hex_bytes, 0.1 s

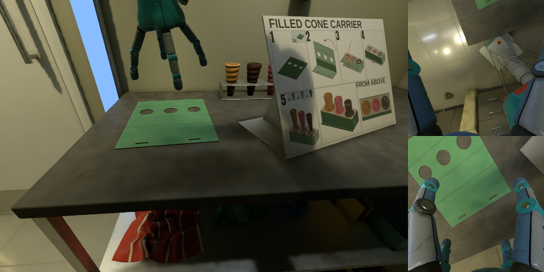R -71 69 384, 5 97 25, 33 22 -92, 126, tips 0 -73 123, 72 0 123, 0 72 123, -72 0 123. L -258 -159 195, 0 100 0, 86 0 51, 126, tips 0 105 99, 104 0 100, 0 -104 100, -104 0 100. Base. Head -30 32. Camera 243, 0 52 85, 100 0 0

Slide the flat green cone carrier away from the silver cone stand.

79C75C8E284B7F869C000800800800800800800800800800800800800800800800800800800000800800800800800800800800800800800800800800800800800
